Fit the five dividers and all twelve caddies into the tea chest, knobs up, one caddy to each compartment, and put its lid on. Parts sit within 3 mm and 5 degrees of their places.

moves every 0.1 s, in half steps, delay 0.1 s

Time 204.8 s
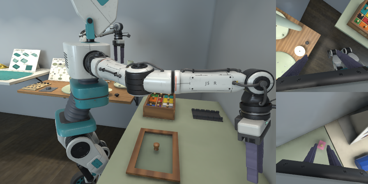C519 R585595344514598486428500430042e503535374 L463557598500600500546500411128e393509617

hold
R500520500
R500538500
R498552499
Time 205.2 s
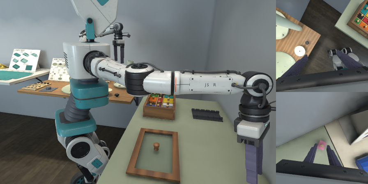C519 R585598344514598485428500430042e503535374 L463557598500600500546500411128e393509617

R498556499
R500548500
R500534500
R500516500
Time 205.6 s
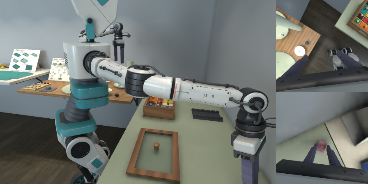C519 R585609344514598485428500430042e503537374 L463557598500600500546500411128e393509617

R500504500
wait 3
R500500500500500500460
R500500500500500500460
R500500500500500500460
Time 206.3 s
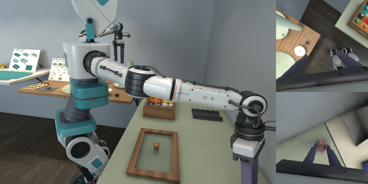C519 R585611344514598485428500430042e503537374 L463557598500600500546500411128e393509617

R500500500500500500466
hold
hold
R500496500
R500480500
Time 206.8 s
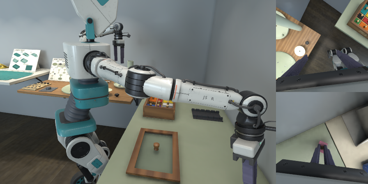C519 R585611344514598485428500430015e503537374 L463557598500600500546500411128e393509617

R500458500
R499434502
R497418510
R490414531500496500500
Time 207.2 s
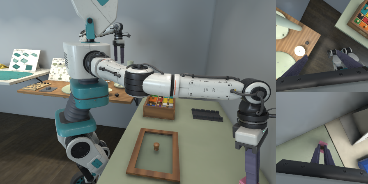C519 R585599345514598486428500430015e502536373 L463557598500600500546500411128e393509617

R482420554500490500500
R472440576500486500500
R467466594500484500500
R464486603501484503500
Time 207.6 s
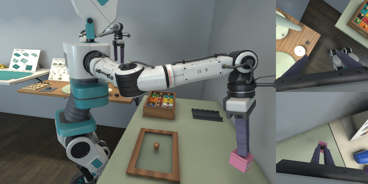C519 R580584358517598486434500425015e497535370 L463557598500600500546500411128e393509617

R464498606501484503500
R463502608502484501500
R463502608504484502500
R463502608503484504500e503504499
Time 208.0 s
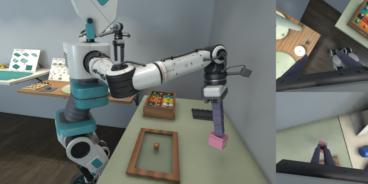C519 R572583381518597487443500418015e490535367 L463557598500600500546500411128e393509617

R462502609503486504500e510504503
R462502609502484501500e516502504
R463502608502484501500
R462504607501484503500
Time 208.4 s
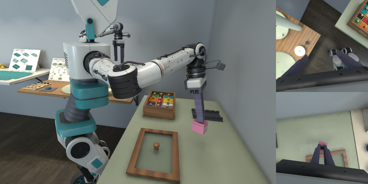C519 R564583404519598489453500412015e492535367 L463557598500600500546500411128e393509617

R462504609503484504500
R463502608502484501500
R462502607502484501500
R462502607502484501500e552492538
